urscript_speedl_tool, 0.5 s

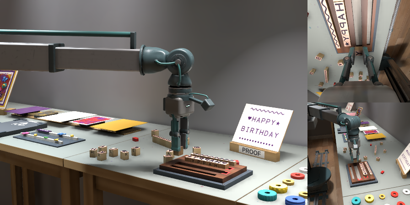R 70 304 1217, 0 100 0, -63 0 -78, 21. Base. Camera 381, 0 15 99, 100 0 0

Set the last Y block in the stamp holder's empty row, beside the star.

speedl(in_tool([0.008, 0.001, 0.025, 0.00, 0.00, -0.02]), a=5)
rq_move(226)
set_base([0.000, 0.000, 0.000])
